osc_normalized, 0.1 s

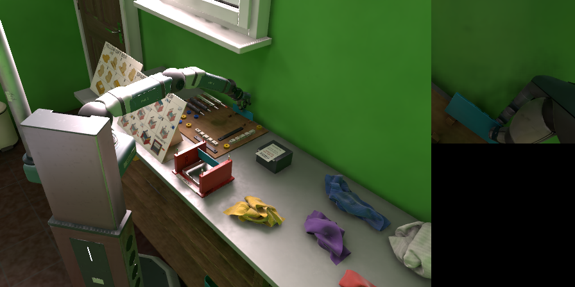R 745 -437 931, 16 -3 -99, 77 -62 14, 0, tips 15 38 124, 17 52 126, 6 44 71. Base. Camera -867 -592 1890, 79 15 -59, 20 -98 2

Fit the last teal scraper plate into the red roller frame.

[-0.100, 0.043, 0.101, 0.000, 0.000, 0.000, 1.00, 0.000, 0.000, 0.000, 0.000, 0.000, 0.000, 0.000, 0.000, 0.000, 0.000, 0.000, 0.000]
